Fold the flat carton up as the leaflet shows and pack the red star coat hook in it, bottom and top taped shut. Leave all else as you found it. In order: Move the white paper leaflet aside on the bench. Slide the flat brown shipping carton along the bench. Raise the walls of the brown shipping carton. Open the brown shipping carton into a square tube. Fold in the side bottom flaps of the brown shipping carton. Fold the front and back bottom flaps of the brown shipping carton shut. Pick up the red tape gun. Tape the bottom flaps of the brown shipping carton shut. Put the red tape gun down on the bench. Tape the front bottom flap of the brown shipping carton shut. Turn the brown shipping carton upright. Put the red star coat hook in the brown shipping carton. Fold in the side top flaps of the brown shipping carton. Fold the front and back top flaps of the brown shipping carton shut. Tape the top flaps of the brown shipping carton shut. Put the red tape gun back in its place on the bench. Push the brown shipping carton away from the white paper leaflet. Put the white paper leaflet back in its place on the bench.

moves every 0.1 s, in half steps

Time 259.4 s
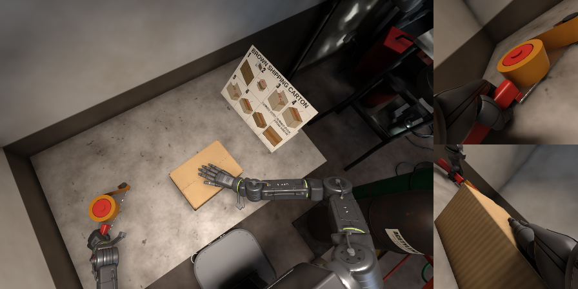C569 R521751297462591518417458538024t544588563i522620581m504629586r485622582l466604570e629699279 L411763241503600507589500453000t515464601i518451604m504461601r490457602l477455592e454699158

Rt499499501r500497503 Lt499485493m500504499
Rt498500502r501496504 Lt501483493i498517493m500505498r500502500l501502499
Rt499500502
hold
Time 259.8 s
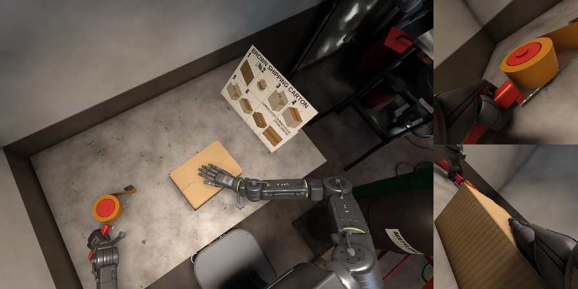C569 R521751297462591518417458538024t543588562i522620581m504629585r485622582l466604570e629699279 L411763241503600507588500453000t513464601i518453603m503463602r490459602l477456592e454699158

Rt497500501
Rt499499501r500496504
Ri500495506 L502496501
hold
Rm502488511
hold
